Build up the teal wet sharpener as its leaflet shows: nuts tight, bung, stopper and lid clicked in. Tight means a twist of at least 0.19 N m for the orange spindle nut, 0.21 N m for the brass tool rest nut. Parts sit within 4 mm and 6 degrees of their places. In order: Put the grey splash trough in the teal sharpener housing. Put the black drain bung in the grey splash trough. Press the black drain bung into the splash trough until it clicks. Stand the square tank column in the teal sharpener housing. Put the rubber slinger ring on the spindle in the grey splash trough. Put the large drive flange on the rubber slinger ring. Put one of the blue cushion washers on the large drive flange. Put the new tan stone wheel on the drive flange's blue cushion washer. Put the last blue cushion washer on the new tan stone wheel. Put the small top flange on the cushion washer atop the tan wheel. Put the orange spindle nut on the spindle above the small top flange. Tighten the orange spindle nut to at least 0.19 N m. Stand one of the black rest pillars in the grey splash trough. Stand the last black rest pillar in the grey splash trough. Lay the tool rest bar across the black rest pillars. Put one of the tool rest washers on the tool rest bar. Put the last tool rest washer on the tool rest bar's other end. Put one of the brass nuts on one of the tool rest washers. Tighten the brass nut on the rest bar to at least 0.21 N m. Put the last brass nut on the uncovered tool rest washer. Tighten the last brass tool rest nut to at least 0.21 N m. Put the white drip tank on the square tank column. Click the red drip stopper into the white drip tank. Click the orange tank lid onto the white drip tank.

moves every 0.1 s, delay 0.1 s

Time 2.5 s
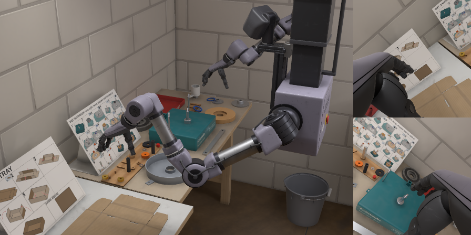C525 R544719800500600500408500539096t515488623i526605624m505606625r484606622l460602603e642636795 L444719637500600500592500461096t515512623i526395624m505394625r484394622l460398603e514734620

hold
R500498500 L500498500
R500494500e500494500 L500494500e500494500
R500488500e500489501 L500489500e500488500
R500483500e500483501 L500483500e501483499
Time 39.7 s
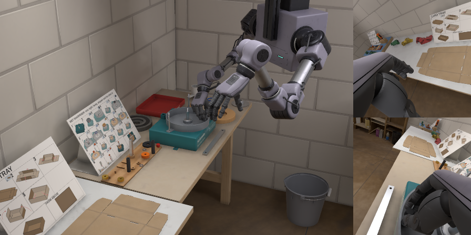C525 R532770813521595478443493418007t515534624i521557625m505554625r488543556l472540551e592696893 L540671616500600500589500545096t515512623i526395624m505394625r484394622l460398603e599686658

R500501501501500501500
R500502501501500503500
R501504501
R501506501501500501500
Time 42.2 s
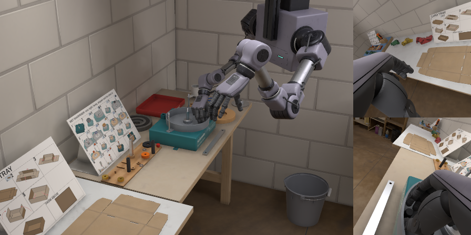C525 R532775814517596480444493418022t515528625i522565625m505565625r489540565l473538558e596700890 L540671616500600500589500545096t515512623i526395624m505394625r484394622l460398603e599686658

R500492500
R500495500
hold
hold
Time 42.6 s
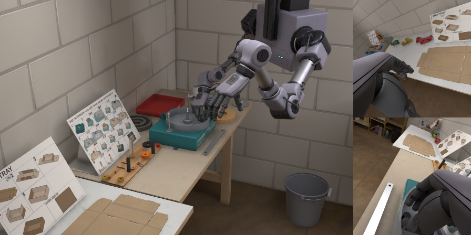C525 R532772814518596480444493418022t515528625i522565625m505565625r489540566l473538559e594697892 L540671616500600500589500545096t515512623i526395624m505394625r484394622l460398603e599686658

hold
R501500499504505502500t500504500i500497500m500497500
R502500498508511504500t500506500i500495500m500495500
R503500497509513505500
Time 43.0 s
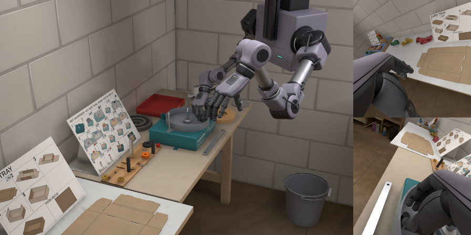C525 R532772813512598485436496423014t515532625i522562625m505561625r489540566l473538559e601701888 L540671616500600500589500545096t515512623i526395624m505394625r484394622l460398603e599686658

R502500498510514506500t500505500i500495500m500495500
R501499498510514506500t500505500i500495500m500495500
R502500498509513505500t500505500i500495500m500495500
R501501499506508503500t500505500i499494500m500495500
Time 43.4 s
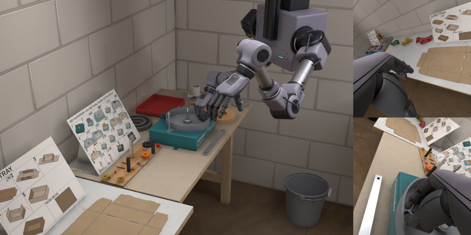C525 R532772813504600495424499435004t515537625i521557625m505556625r489540566l473538559e618711872 L540671616500600500589500545096t515512623i526395624m505394625r484394622l460398603e599686658

R500502499t500505500i499494500m500495500
R499503500t501501500i500498500m500499500
R500505500t501507497i500497498m500497498r500500499l500500499
R501506500t501509497i500496498m500496498r500500498
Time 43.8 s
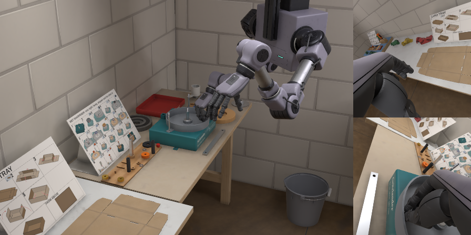C525 R532773813502600497422500437000t515541624i521553625m505553625r489540566l473538559e620713868 L540671616500600500589500545096t515512623i526395624m505394625r484394622l460398603e599686658

R501507500t501510497i500495498r500500497l500500498
R501509500t501510497m500494498
R501511500t501512496i500495498r500500498l500500498
Rt501513496i500494498m500494497
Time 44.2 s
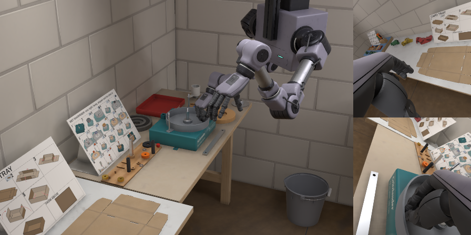C525 R532773813502600497422500437000t515541624i521552625m505553625r489540563l473538557e620713868 L540671616500600500589500545096t515512623i526395624m505394625r484394622l460398603e599686658

Rt501514495m500493497r500501498l500501499
R502506500t502515495i499493498l500501499
R502502500
R502499499t502517494i499492497m500491496l500500499
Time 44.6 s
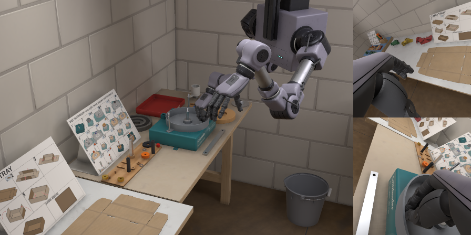C525 R532773813502600497422500437000t515542624i521552626m505553626r488541561l473539556e620713868 L540671616500600500589500545096t515512623i526395624m505394625r484394622l460398603e599686658

R501497499
R501497499t502518492i499490496m500490494r500500499l500500499
hold
Rt503520491i499489495m500489493
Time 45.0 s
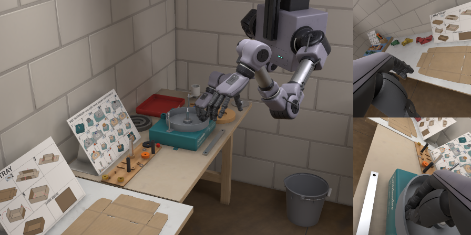C525 R532772814502600498422500437000t515542624i521552625m505553626r488541560l473539554e620713868 L540671616500600500589500545096t515512623i526395624m505394625r484394622l460398603e599685658

Rt503521490m500488493r500500499l500500499
hold
R499499499496495496500t502514494i500494497m500494495r500500501l500500501
R498498499493489492500t501498498i501507500m500504498r500499504l500499504
R498498500491487491500t500488500i501512500m500511499r500499506l500499505
R498500500491487491500t500485501m500512501r500499505l500499504
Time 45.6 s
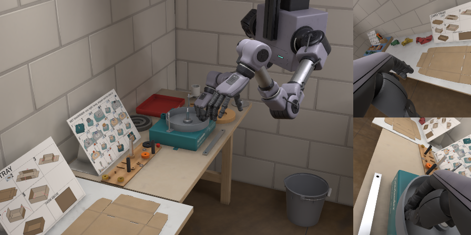C525 R532772813510599492429501429000t515543623i521555625m505554624r489541562l473538556e608708880 L540671616500600500589500545096t515512623i526395624m505394625r484394622l460398603e599685658

R498501501491486490500i501508500
R497500501491487491500
R498501501494492494500
R499503501
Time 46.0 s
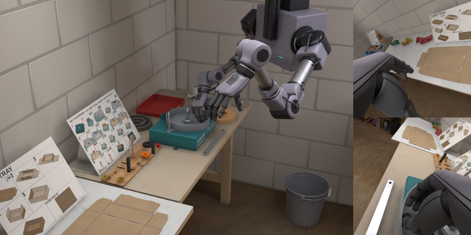C525 R532772813525596484444500417021t515529624i522565625m505565625r489540566l473537559e593701890 L540671616500600500589500545096t515512623i526395624m505394625r484394622l460398603e599685658

R500506500
R500509499
R500508500
R500506500
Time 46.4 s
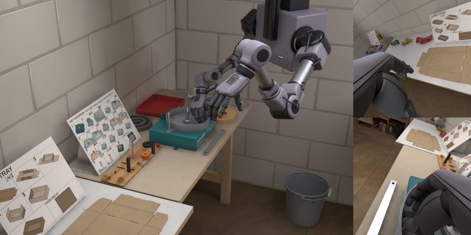C525 R532775813526595483444500417021t515529624i522565625m505565625r489540566l473537559e594703887 L540671616500600500589500545096t515512623i526395624m505394625r484394622l460398603e599686658

hold
hold
hold
Rt500503500i500498500m500497500
Rt500505500i500496500m500495500
